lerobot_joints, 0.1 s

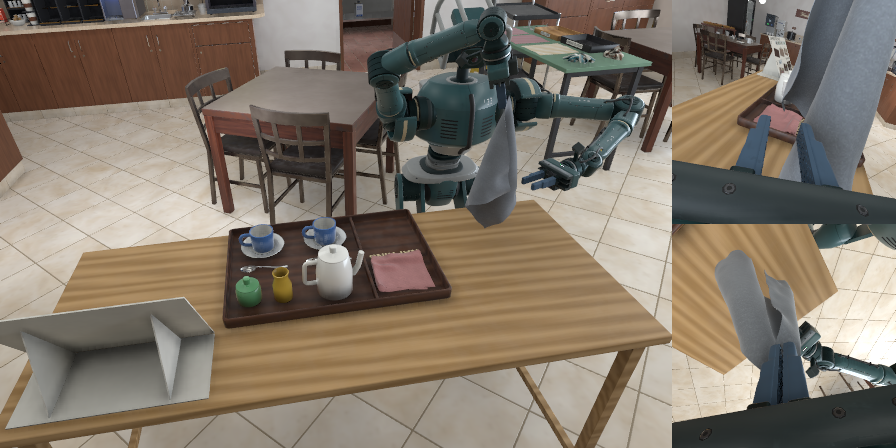R joints 135 20 -94 72 -38 99 -6, 399 -29 453, -7 31 -95, -92 34 18, 2. L joints 95 66 -110 120 19 23 -118, 435 79 222, 26 -96 -7, -97 -26 1, 28. Torso joints 353. Base. Camera 1495 -584 863, -83 8 -56, 12 99 -4
{"right_j1.pos": 135.5, "right_j2.pos": 20.2, "right_j3.pos": -93.6, "right_j4.pos": 72.1, "right_j5.pos": -38.3, "right_j6.pos": 99.4, "right_j7.pos": -6.0, "right_grip.pos": 2, "left_j1.pos": 94.7, "left_j2.pos": 65.6, "left_j3.pos": -109.5, "left_j4.pos": 119.6, "left_j5.pos": 19.1, "left_j6.pos": 22.6, "left_j7.pos": -118.0, "left_grip.pos": 26, "t1.pos": 352.6, "forward.pos": 0.0, "left.pos": 0.0, "turn_left.pos": 0.0}

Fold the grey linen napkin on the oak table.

{"right_j1.pos": 135.5, "right_j2.pos": 20.2, "right_j3.pos": -93.6, "right_j4.pos": 72.1, "right_j5.pos": -38.3, "right_j6.pos": 99.3, "right_j7.pos": -6.0, "right_grip.pos": 3, "left_j1.pos": 93.9, "left_j2.pos": 62.8, "left_j3.pos": -108.7, "left_j4.pos": 117.7, "left_j5.pos": 19.2, "left_j6.pos": 22.9, "left_j7.pos": -117.8, "left_grip.pos": 26, "t1.pos": 352.7, "forward.pos": 0.0, "left.pos": 0.0, "turn_left.pos": 0.0}
